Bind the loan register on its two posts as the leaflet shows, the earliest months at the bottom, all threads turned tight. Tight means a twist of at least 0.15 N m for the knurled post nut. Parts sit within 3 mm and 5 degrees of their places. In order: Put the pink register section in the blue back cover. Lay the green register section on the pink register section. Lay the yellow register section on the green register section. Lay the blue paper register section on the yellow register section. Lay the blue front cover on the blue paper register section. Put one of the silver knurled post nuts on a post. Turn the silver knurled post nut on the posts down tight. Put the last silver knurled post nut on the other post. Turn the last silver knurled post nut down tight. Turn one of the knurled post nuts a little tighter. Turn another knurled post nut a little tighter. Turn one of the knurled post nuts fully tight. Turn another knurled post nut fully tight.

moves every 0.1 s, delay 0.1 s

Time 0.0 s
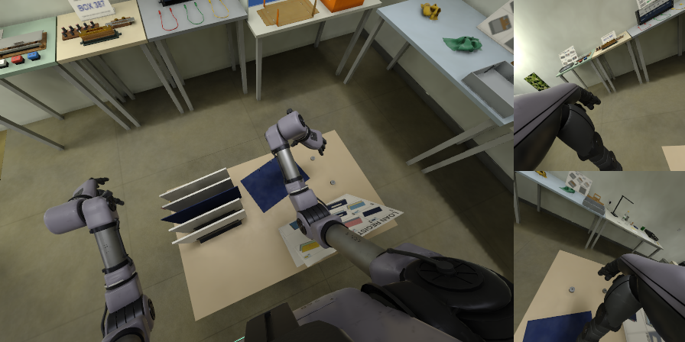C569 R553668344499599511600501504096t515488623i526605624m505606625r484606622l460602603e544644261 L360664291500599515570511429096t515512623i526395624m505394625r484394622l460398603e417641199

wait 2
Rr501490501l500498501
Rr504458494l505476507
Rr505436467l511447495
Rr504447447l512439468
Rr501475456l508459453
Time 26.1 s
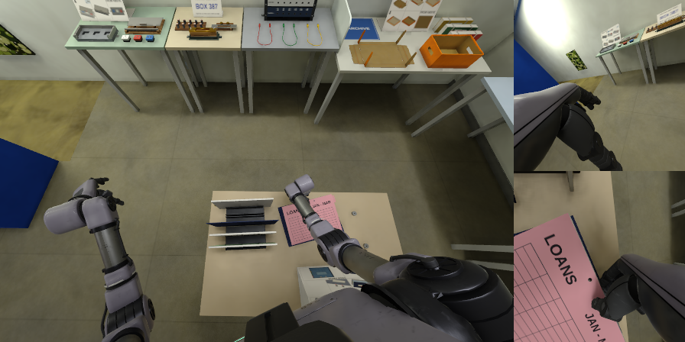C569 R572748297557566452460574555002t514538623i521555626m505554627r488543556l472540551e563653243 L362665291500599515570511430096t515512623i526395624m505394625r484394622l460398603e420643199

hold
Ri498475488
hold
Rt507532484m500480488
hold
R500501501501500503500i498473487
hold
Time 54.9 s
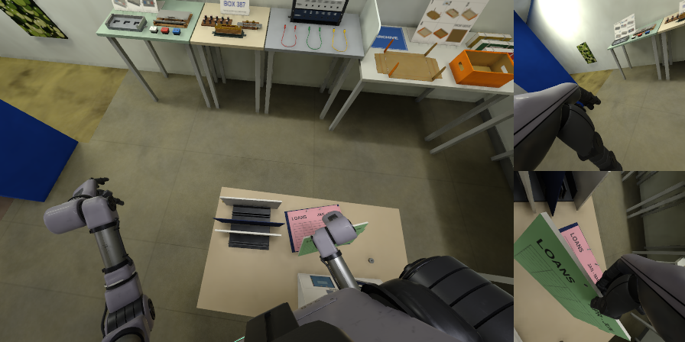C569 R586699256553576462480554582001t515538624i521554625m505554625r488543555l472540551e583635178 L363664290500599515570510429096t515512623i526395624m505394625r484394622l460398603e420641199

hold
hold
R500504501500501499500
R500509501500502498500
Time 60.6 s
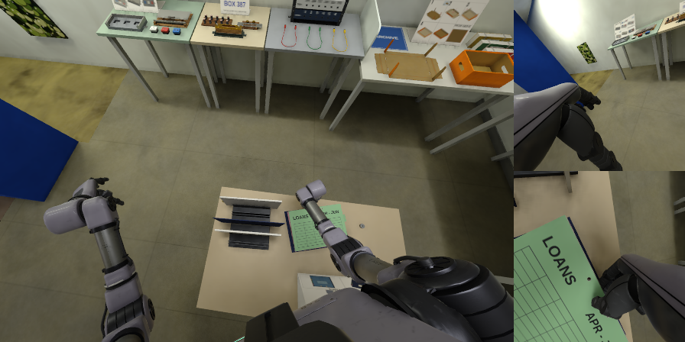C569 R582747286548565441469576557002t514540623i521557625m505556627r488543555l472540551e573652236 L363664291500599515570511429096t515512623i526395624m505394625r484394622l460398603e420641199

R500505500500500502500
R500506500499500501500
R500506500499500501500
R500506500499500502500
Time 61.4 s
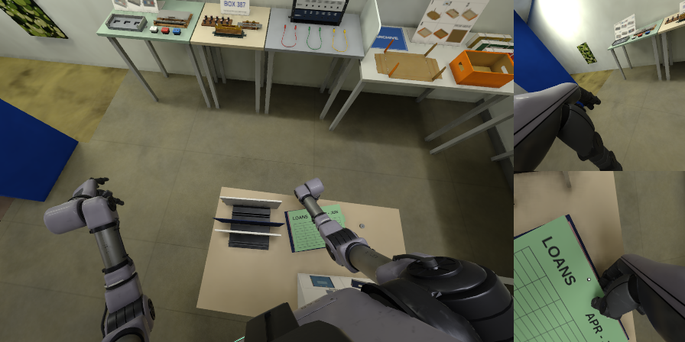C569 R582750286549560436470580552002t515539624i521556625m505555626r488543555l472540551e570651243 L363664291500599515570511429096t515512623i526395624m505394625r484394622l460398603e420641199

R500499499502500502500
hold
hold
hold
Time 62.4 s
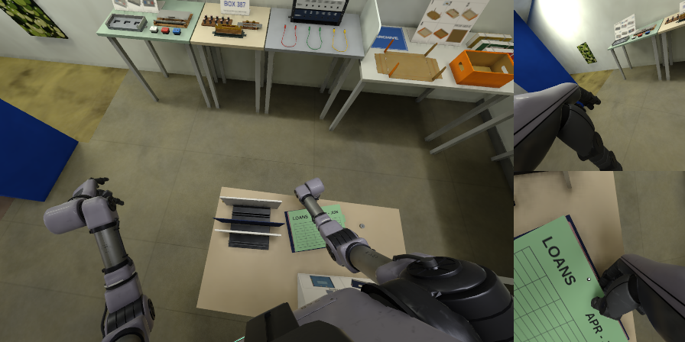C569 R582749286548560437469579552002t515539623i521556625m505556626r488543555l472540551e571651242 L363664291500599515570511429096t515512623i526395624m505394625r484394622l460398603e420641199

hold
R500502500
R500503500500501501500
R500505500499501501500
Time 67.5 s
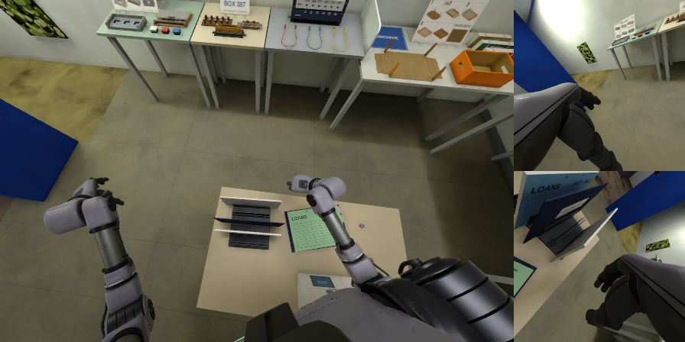C569 R550697307519591537402516511040t515519625i523574626m505574625r489540566l473538560e588648212 L363664290500599515570511429096t515512623i526395624m505394625r484394622l460398603e420641199

R468494522514471511500
R467497524514471511500
R468498525514471511500
R470498523514473510500
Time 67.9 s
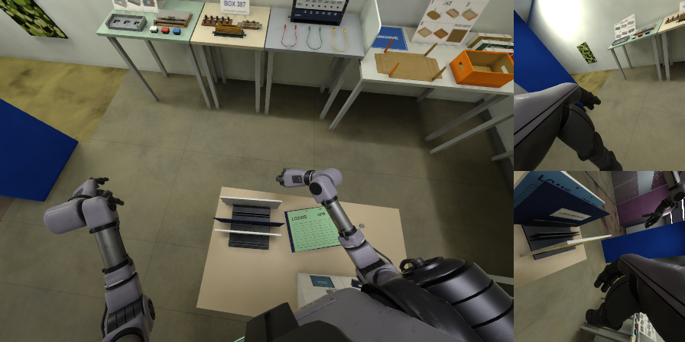C569 R534693318482579558405503468040t515519625i523574626m505574625r489540566l473538560e590649227 L363664291500599515570511429096t515512623i526395624m505394625r484394622l460398603e420641199

R475498521512476509500
R478499517510480508500
R484499514507485506500
R489500509505490504500
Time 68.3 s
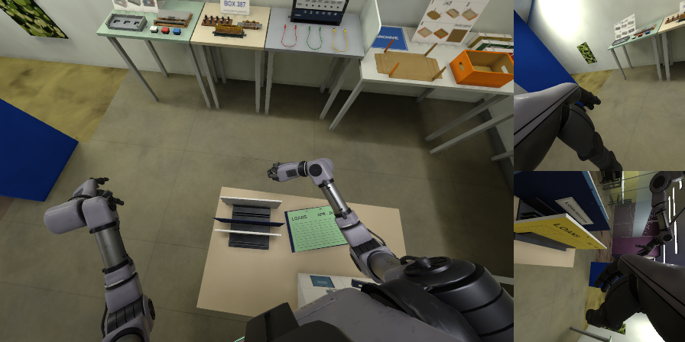C569 R524692326457567560419500442040t515519625i523574626m505574625r489540566l473538560e588649237 L363664291500599515570511429096t515512623i526395624m505394625r484394622l460398603e420641199

hold
hold
hold
hold
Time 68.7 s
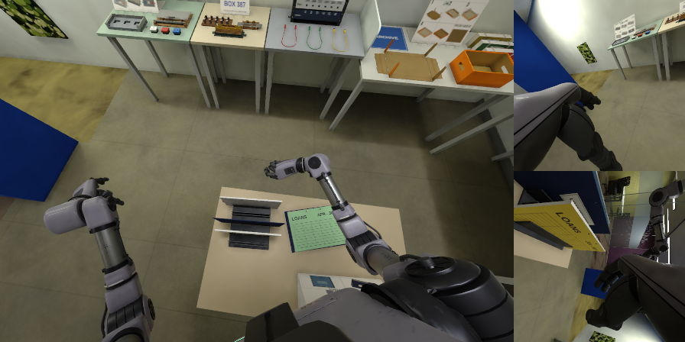C569 R520691328449563559424500435040t515519625i523574626m505574625r489540566l473538560e586649241 L363664291500599515570511429096t515512623i526395624m505394625r484394622l460398603e420641199

B499499502
B496492512
B490481529
B484469547
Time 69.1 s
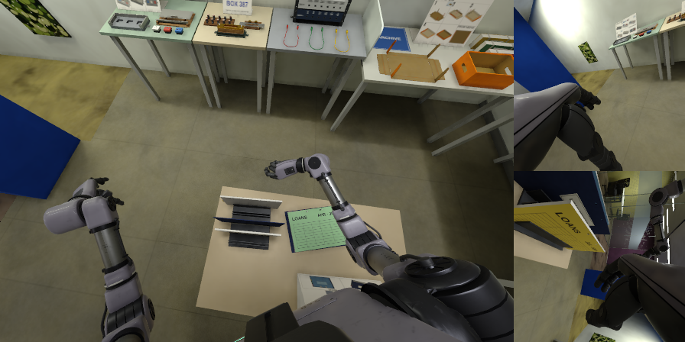C569 R520692328448563558425500434040t515519625i523574626m505574625r489540566l473538560e586649241 L363663289500599515571511430096t515512623i526395624m505394625r484394622l460398603e420641199

B480462558
B479459562
B480462558
R500499501500499500500 B484470547
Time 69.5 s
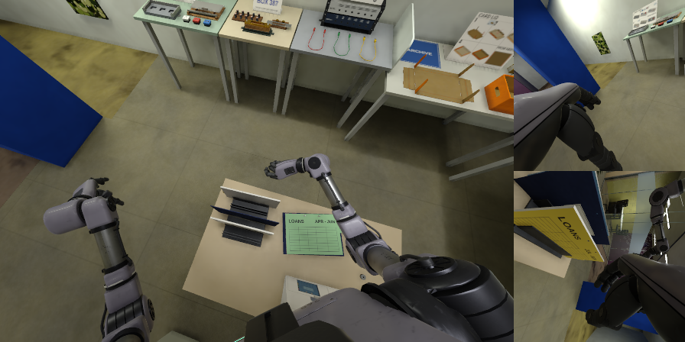C569 R518689328448563558426500433040t515519625i523574626m505574625r489540566l473538560e584646242 L361661287500599515572511431096t515512623i526395624m505394625r484394622l460398603e418639199

B490481530
B495492514
B493492515
R499501499 B485485531
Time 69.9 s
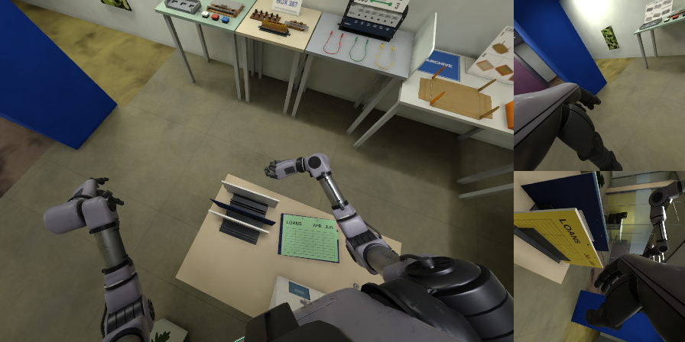C568 R517691331449563559425500434040t515519625i523574626m505574625r489540566l473538560e583648244 L359663293500599515570511430096t515512623i526395624m505394625r484394622l460398603e417641201

B476474549
B470468560
B469466562
B472469557
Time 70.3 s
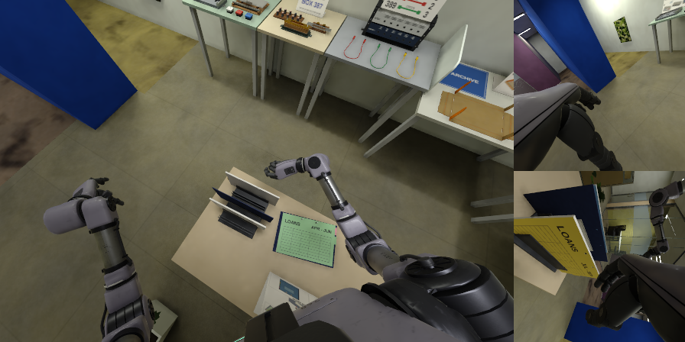C569 R518692328447563557427500432040t515519625i523574626m505574625r489540566l473538560e585649243 L362664286500599515572511432096t515512623i526395624m505394625r484394622l460398603e420642199

B478476544
B486486527
B493493514
B491494517
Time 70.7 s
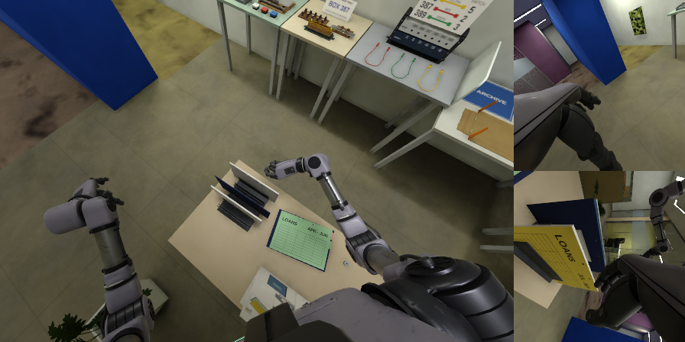C569 R519690331449563558425500434040t515519625i523574626m505574625r489540566l473538560e585647245 L362662293500599515570511430096t515512623i526395624m505394625r484394622l460398603e419640202

B481488532
B470481549
B463476560
B461475564
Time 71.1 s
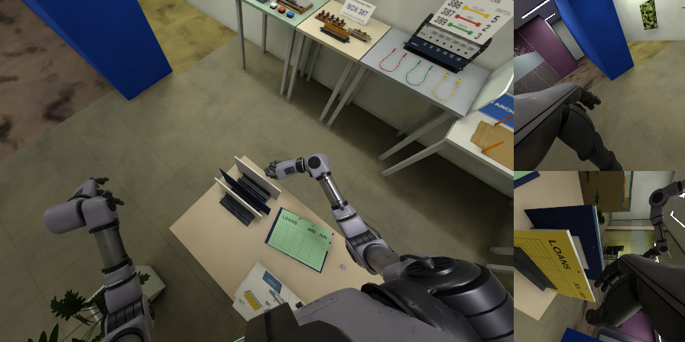C568 R517690331447563557427500432040t515519625i523574626m505574625r489540566l473538560e584647246 L361662289500599515572510432096t515512623i526395624m505394625r484394622l460398603e419640202

B465477557
R500499501 B473483544
B485490526
hold
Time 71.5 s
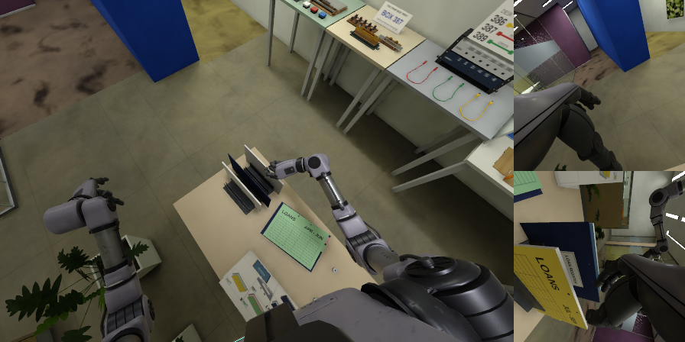C569 R522693329448563558426500433040t515519625i523574626m505574625r489540566l473538560e588650244 L365665290500599515571510430096t515512623i526395624m505394625r484394622l460398603e422642200

hold
hold
hold
hold
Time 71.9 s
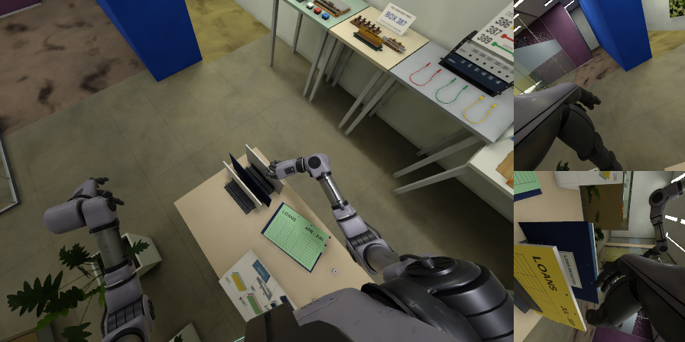C568 R522692330449563558425500434040t515519625i523574626m505574625r489540566l473538560e588650244 L365665292500599515570511430096t515512623i526395624m505394625r484394622l460398603e423642200

hold
R498503502498501497500t500503500i500495500m500497500
R495506505496502494500t500504500i499493500m500495500
R492508508494503491500t500504500i499493500m500495500
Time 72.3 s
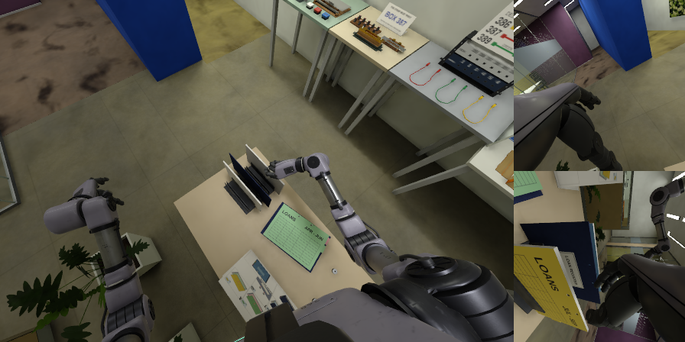C568 R521694331452566557424501435035t515521625i523571626m505572625r489540566l473538560e585650245 L365665292500599515570511430096t515512623i526395624m505394625r484394622l460398603e423642200

R491510509492504488500t500505500i499493500m500495500
R490511510491504486500t500505500i499493499m500495500
R489512511491504486500t500505500i499493499m500495500
R489515511492504488500t500505500i499493500m500495500
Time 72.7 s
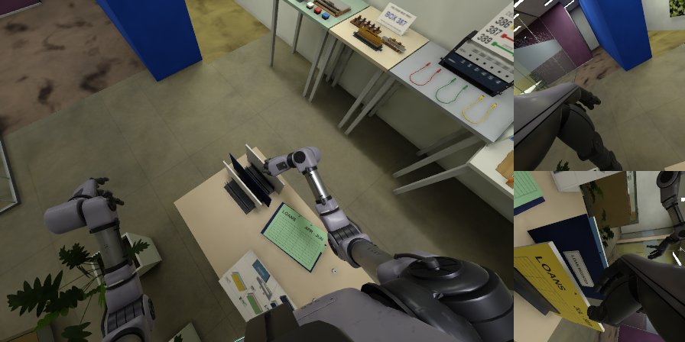C568 R519698334466578552422507438024t515526625i522563625m505567625r489540566l473538560e575651249 L365665292500599515570511430096t515512623i526395624m505394625r484394622l460398603e423642200

R489518511494504490500t500505500m500495500
R490519510496502493500t500505500i500495500m500495500
R491518509t500505500i499493500m500495500
R494514507t500505500m500495500
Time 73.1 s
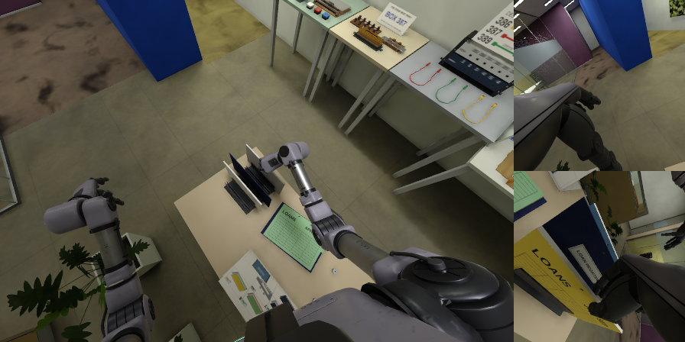C568 R514707339478586546421512440011t515532625i521556626m505560625r489540566l473538560e561649257 L365664292500599515570511430096t515512623i526395624m505394625r484394622l460398603e423642200

R497510504t500506500i500499499m500495500
Rt500506500m500495500
R500502501t500501500m500495500
Rt500503499i500497499m500499499
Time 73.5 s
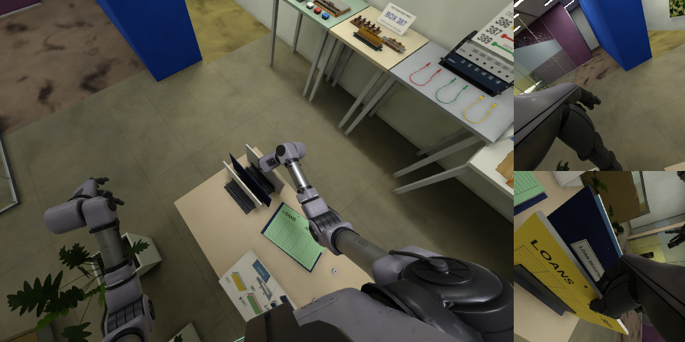C568 R514709340478586546421512440005t515536625i521556626m505556626r489540566l473538560e560648259 L365665292500599515570511430096t515512623i526395624m505394625r484394622l460398603e423642200

Rt501517494i499490497m500493496r500500499l500500499
Rt503531486i499484494m500487492r500500497l500500497
Rt505540478i498479490m500482489
Rt506538479r500500497
Rr500500497l500500498
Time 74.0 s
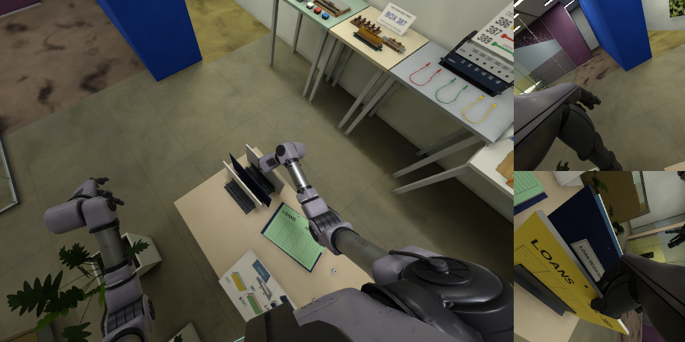C568 R513710340478586546421512440001t514538624i521554625m505554625r489540563l473538557e560648259 L365665292500599515570511430096t515512623i526395624m505394625r484394622l460398603e423642200

Rl500500498
Rr500500497l500500498
Rr500501497l500500498
hold
R500499501r500501498l500501498
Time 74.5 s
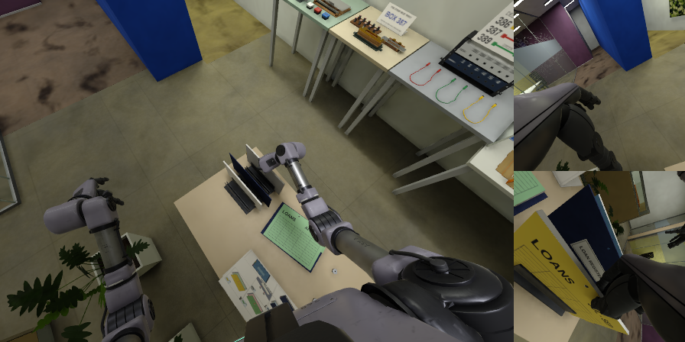C568 R513710340478586546421512440001t514538624i521554625m505554625r489540559l473538555e560648259 L365665292500599515570511430096t515512623i526395624m505394625r484394622l460398603e423642200

hold
Ri498479490r500501498l500501498
R500499501
hold
Rt507537480r500501499l500501499
R500495501
R500489501
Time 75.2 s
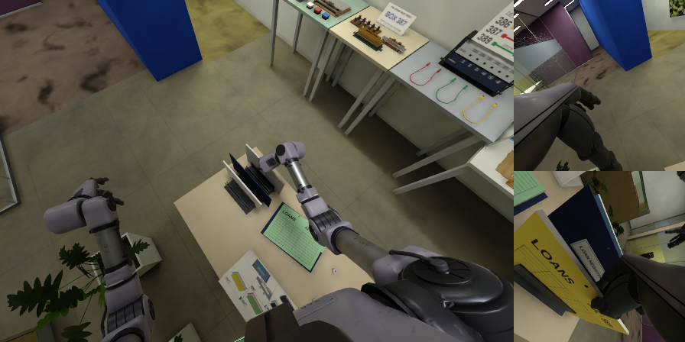C568 R513709340478586546421512440001t515538624i521554625m505554625r488543555l472539551e560648259 L365665292500599515570511430096t515512623i526395624m505394625r484394622l460398603e423642200

R500478501
R500466500
R506461493
R516466482
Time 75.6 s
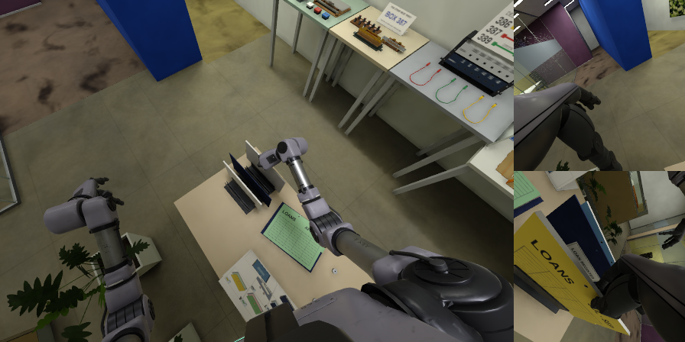C568 R513699340477586546421512440001t515538624i521554625m505554625r488543555l472540551e560649258 L365664292500599515570511430096t515512623i526395624m505394625r484394622l460398603e422642200

R526478470
R533490462
R537498457
R538500456
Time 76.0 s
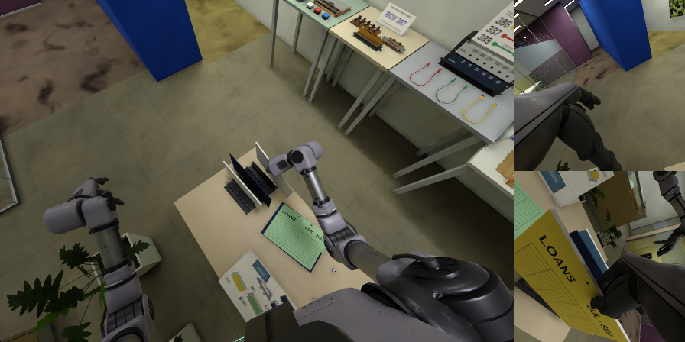C568 R525691327478586547421512440001t515539624i521555626m505554625r488543555l472540551e572652247 L365665292500599515570510430096t515512623i526395624m505394625r484394622l460398603e422642200

R537500457500500500500
R537500458
R538500456i498477489m500483491l500501500
R539500456
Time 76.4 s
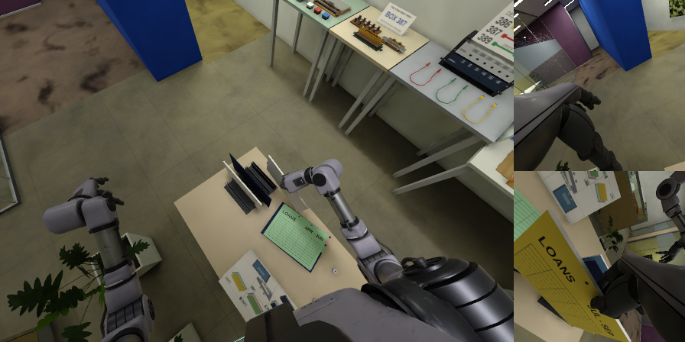C568 R543691307478586547421513441001t516539624i521555626m505554625r488543555l472540551e602646227 L365664292500599515570510430096t515512623i526395624m505394625r484394622l460398603e422642200

R538500457
R537500457
R538500456500501500500
R539500456500502500500
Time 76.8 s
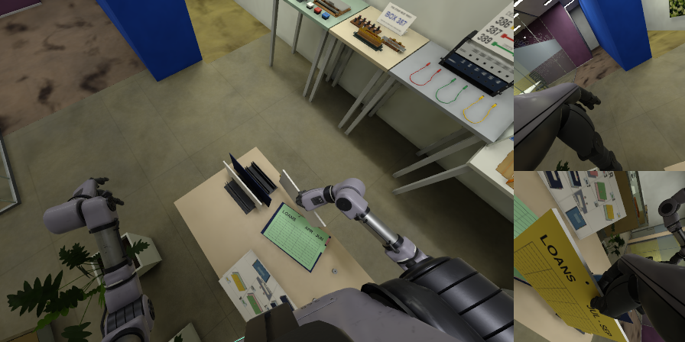C568 R558691289479586547420513441001t516539624i521555626m505554625r488543555l472541551e630625219 L365664292500599515570510430096t515512623i526395624m505394625r484394622l460398603e422642200

R533500462499506499500
R524500472498512497500
R514501482498517496500
R509502489498519496500
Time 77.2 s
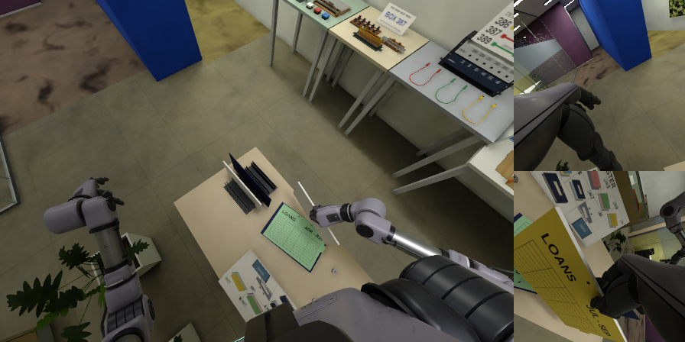C568 R569692277487587547414514451000t516539624i521555626m505554625r488543555l472541551e643607218 L365665292500599515570510430096t515512623i526395624m505394625r484394622l460398603e422642200

R506502493497519496500
R505502494497519495500
R505502495498519495500
R505502495498519495500
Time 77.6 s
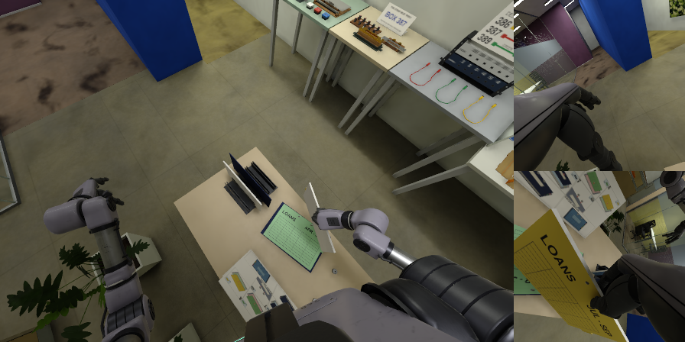C568 R573693273507589544404518479000t516539624i521555626m505554625r488543555l472541551e635612200 L365665292500599515570511430096t515512623i526395624m505394625r484394622l460398603e422642200

R505502495498519495500
R505502495497519495500
R505502495497519495500
R505502496497519495500
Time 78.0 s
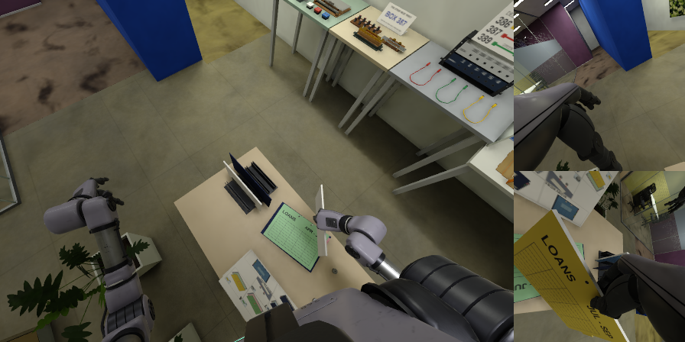C568 R575694271522590537403524501000t516539624i521555626m505553625r488543555l472541551e626616191 L365665292500599515570511430096t515512623i526395624m505394625r484394622l460398603e423642200

R505502496498519495500t505536480i498477488
R505502496498519495500
R506502496497519495500
R506502495497519495500
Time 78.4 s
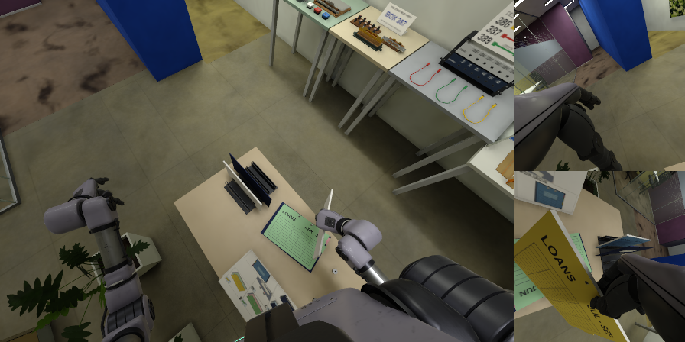C568 R578696269538589524410531529000t516539624i521555626m505553625r488543555l472541551e610624181 L365665292500599515570511430096t515512623i526395624m505394625r484394622l460398603e423642200

R506502496497519495500
R506502496497519495500
R506502497497519494500
R506502496497519494500
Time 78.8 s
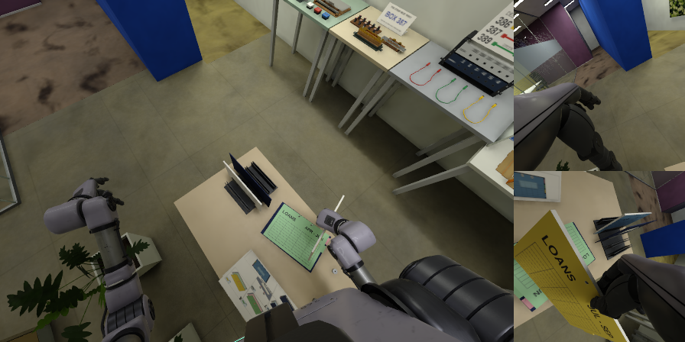C568 R582697266549587508423539551000t516539624i521555626m505553625r488543555l472541551e599628177 L365665292500599515570511430096t515512623i526395624m505394625r484394622l460398603e423642200

R506503496497519495500
R507503497497519495500
R507502497497519495500
R506502496497519495500
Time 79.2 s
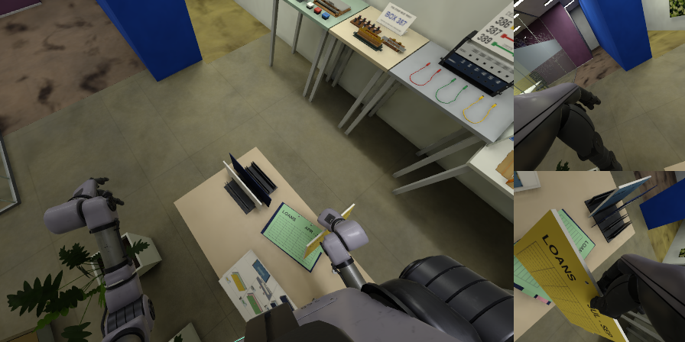C568 R584698264554583490443546568000t516539624i521555626m505553625r488543555l472541551e592632178 L365665292500599515570511430096t515512623i526395624m505394625r484394622l460398603e423642200

R507502496497519495500
R507503497497519495500t504536481m500484490
R506502498497517495500
R505501498498514496500
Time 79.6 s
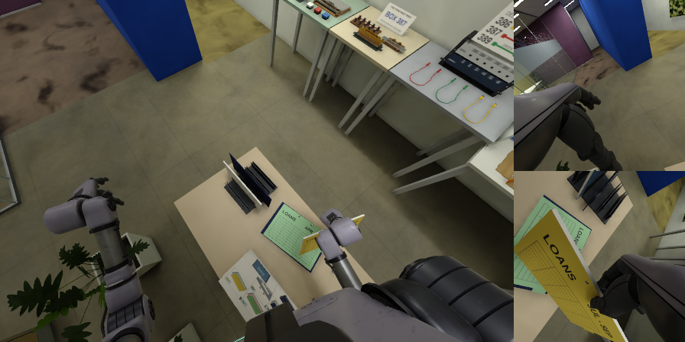C568 R587699262554579472466551579000t516538624i521555626m505553625r488543555l472541551e588635181 L365665292500599515570511430096t515512623i526395624m505394625r484394622l460398603e423642200

R504501498498511497500
R504501498498508498500
R502500499499505498500
hold
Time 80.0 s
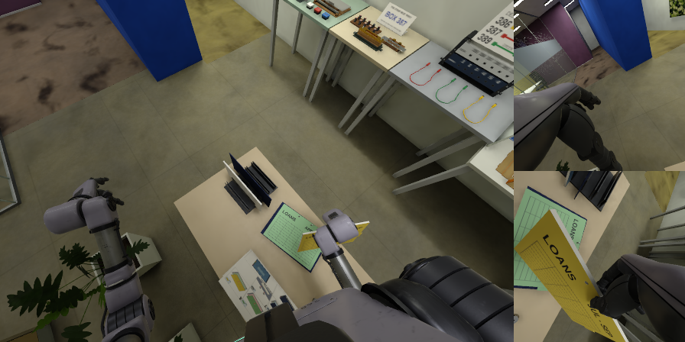C568 R589700261553577464477554581000t516538624i521555626m505553625r488543555l472541551e588636182 L365665292500599515570511430096t515512623i526395624m505394625r484394622l460398603e423642200

hold
hold
B501501499
R500499501499500500500 B507504489
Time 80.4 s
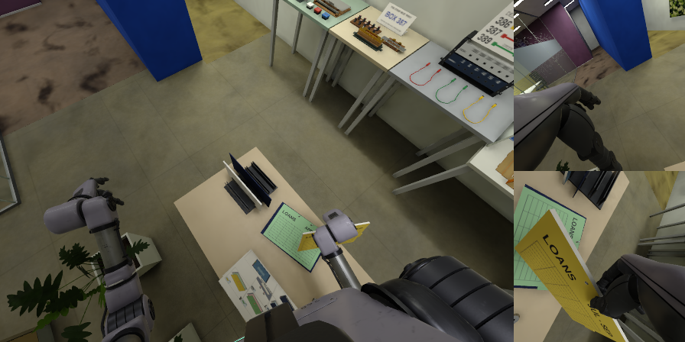C568 R589700261553577464478554582000t516538624i521555626m505553625r488543555l472541551e587637182 L365665292500599515570511430096t515512623i526395624m505394625r484394622l460398603e422642201

B517510473
R499499502 B529516455
B538520443
B541522438
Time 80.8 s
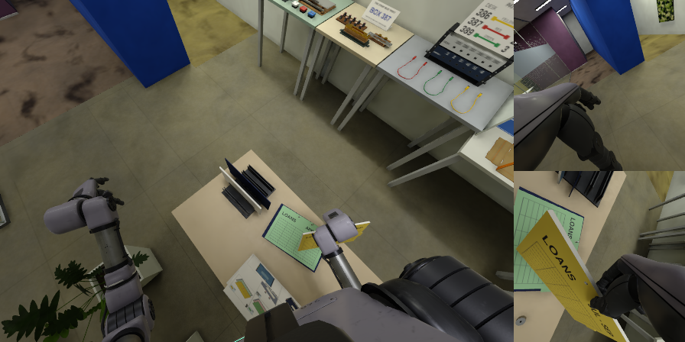C569 R586699259552577462480554582001t516538624i521555626m505552625r488543555l472541551e585636182 L363664297500599515569511428096t515512623i526395624m505394625r484394622l460398603e420642200

B539521440
B532518450
Rt503536480i498476488m500486491 B520512468
B509506485
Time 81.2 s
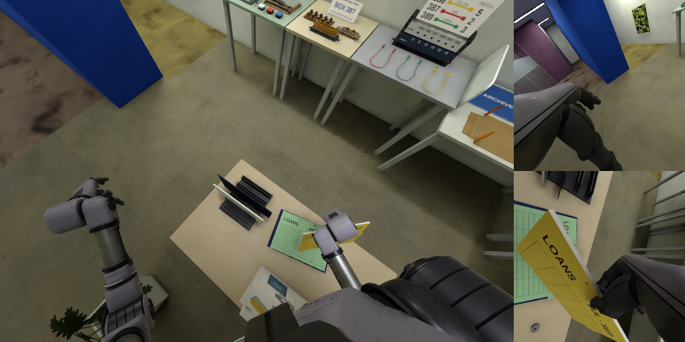C569 R585698261552577463480554582001t516538624i521555626m505552625r488543555l472541551e584635183 L362662297500599515569511428096t515512623i526395624m505394625r484394622l460398603e419640202

B506506486
B513514472
B523524454
B531531442
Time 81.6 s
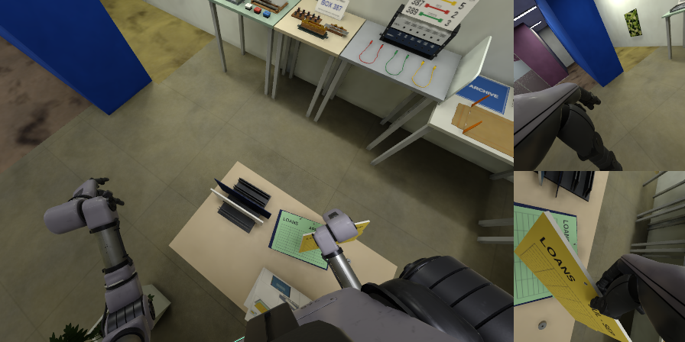C569 R585698259552576462480554582001t515538624i521555626m505553624r488543555l472541551e584635182 L362664294501599515569510428096t515512623i526395624m505394625r484394622l460398603e419641200

B534533437
B532531441
B525525452
B515516470
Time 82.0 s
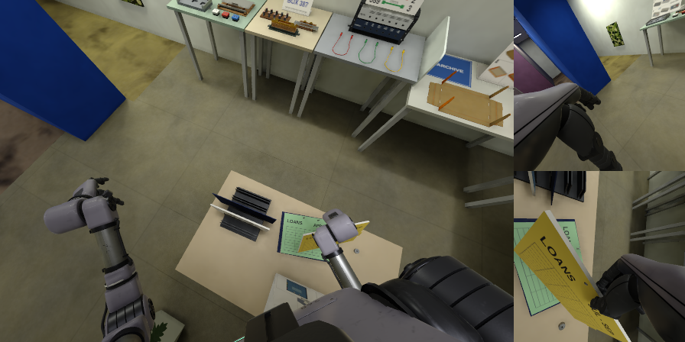C569 R583698262551577461482554582001t515538624i521555626m505553624r488543555l472541551e579635184 L361663303501599515567511427096t515512623i526395624m505394625r484394622l460398603e415641209

B506507486
B505509485
B511519469
B519531450
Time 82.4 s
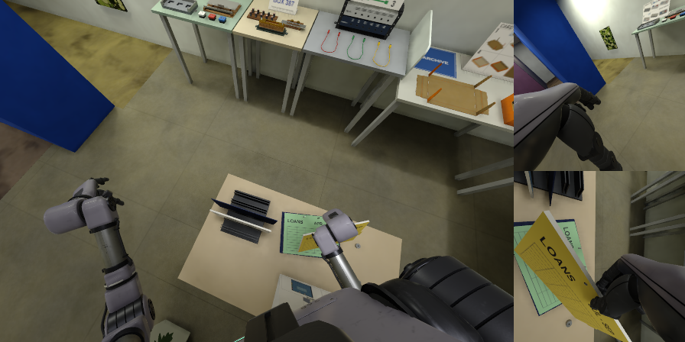C569 R584695257552576461482554582001t515538624i521555626m505553624r488543555l472541551e579633180 L361661297501599515568510427096t515512623i526395624m505394625r484394622l460398603e414638204

B523538440
B524540438
B521536444
B517528455
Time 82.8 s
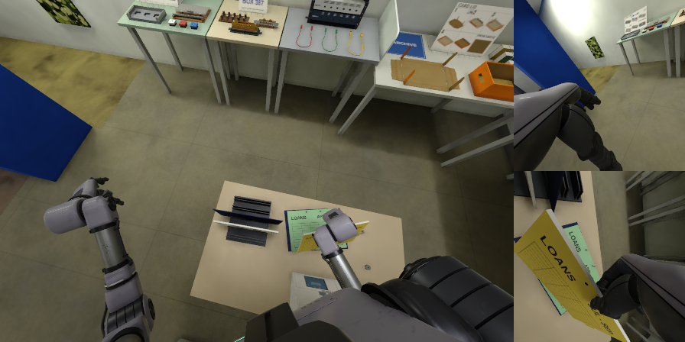C569 R584700256551577461482554582001t515538624i521555626m505553624r488543555l472541551e580636178 L361664298501599515567511427096t515512623i526395624m505394625r484394622l460398603e415642204

B509516474
hold
hold
hold
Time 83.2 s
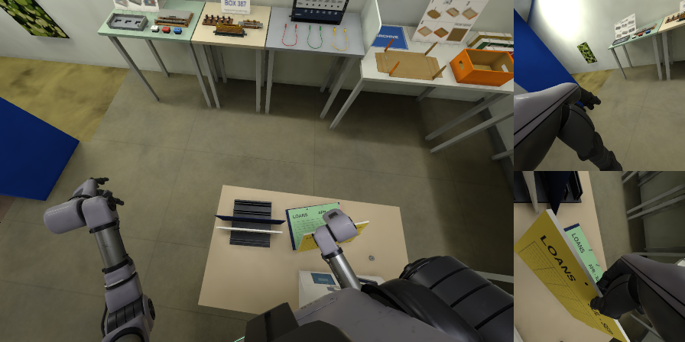C568 R587700259553577463479554581001t515538624i521555626m505553624r488543555l472541551e585637181 L363665291500599515570510429096t515512623i526395624m505394625r484394622l460398603e420643200

hold
hold
hold
R500503500
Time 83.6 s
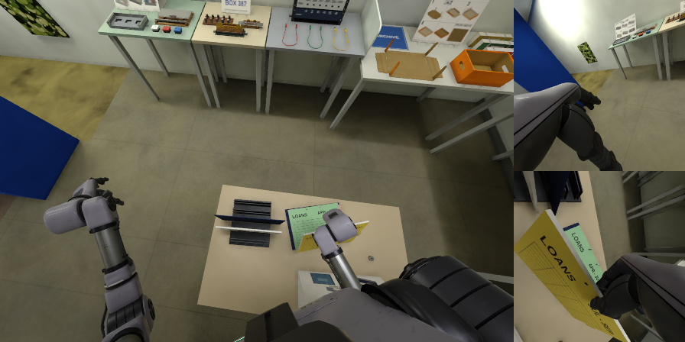C568 R587700259553576463479554581001t515538624i521555626m505553624r488543555l472541551e585637181 L363665292500599515570511429096t515512623i526395624m505394625r484394622l460398603e420643200

R501508501500502499500t503536481m500486493
R502514501500503499500
R502518502500504499500
R502518501500503499500
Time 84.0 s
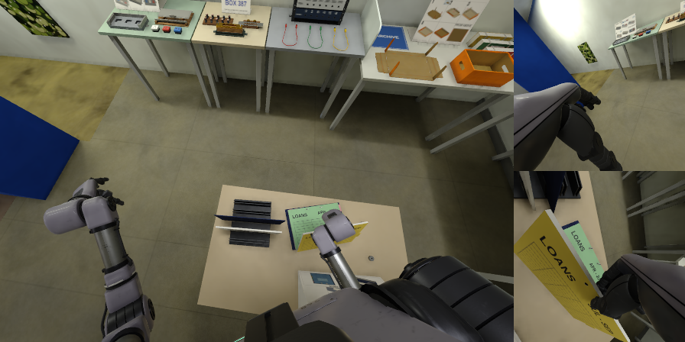C568 R587705259552576462482554582001t515538624i521555626m505553625r488543555l472541551e585638182 L363665292500599515570511429096t515512623i526395624m505394625r484394622l460398603e420643200

R500515501500502499500
R500509500
R500505501
R500504505498500500500
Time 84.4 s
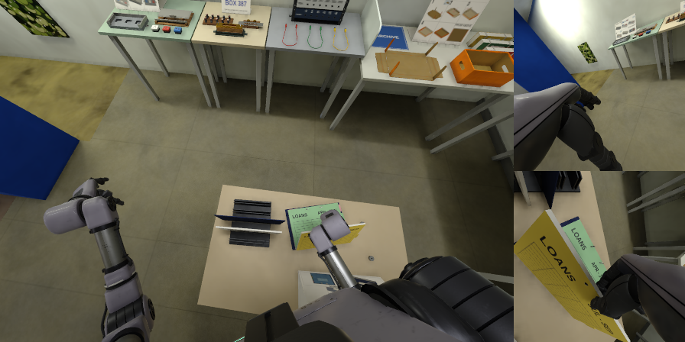C568 R587711259552575460485554583001t515538624i521555626m505553625r488543555l472541551e584639184 L363665292500599515570511429096t515512623i526395624m505394625r484394622l460398603e420643200

R499506510496500499500
R497509520493500499500
R496513526489500499500
R496518530487500499500
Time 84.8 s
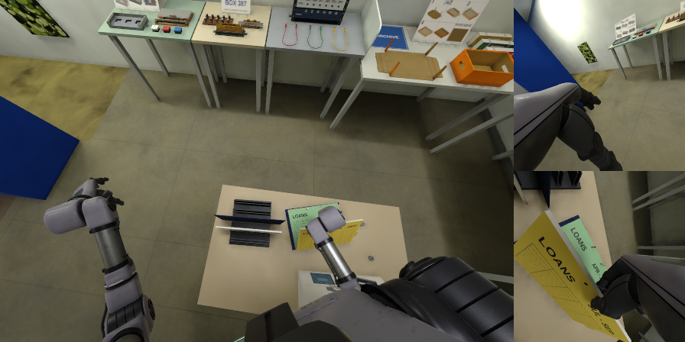C568 R587715266553571453485562577001t515538624i521554626m505553625r488543555l472541551e583646195 L363665292500599515570511429096t515512623i526395624m505394625r484394622l460398603e420643200

R496521531487500499500
R496525530486500499500
R496526528486500498500
R496528525487500498500m500485491
